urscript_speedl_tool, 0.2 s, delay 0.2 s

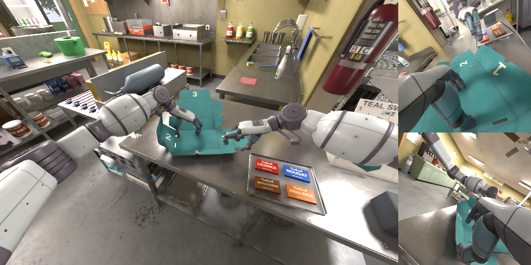R 158 472 438, -40 91 4, -91 -40 9, 39, tips 22 18 145, 22 99 146, 9 54 92. L -61 528 581, 3 100 -6, -99 2 -13, 81, tips 21 -7 153, 29 -109 155, 6 -109 155. Base. Head 0 42. Camera 551, 0 67 74, 100 0 0

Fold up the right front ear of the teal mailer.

speedl(in_tool([-0.009, 0.061, 0.058, -0.02, 0.00, 0.00]), a=5) # right
rq_move(171) # right
set_thumb([0.000, 0.000, 0.000]) # right
set_index([0.000, 0.000, 0.000]) # right
set_middle([0.000, 0.000, 0.000]) # right
speedl(in_tool([0.000, 0.000, 0.000, 0.00, 0.00, 0.00]), a=5) # left
rq_move(76) # left
set_thumb([0.004, 0.005, 0.003]) # left
set_index([0.000, 0.000, 0.000]) # left
set_middle([0.000, 0.000, 0.000]) # left
set_base([0.000, 0.000, 0.00])
set_head([0.00, 0.00])
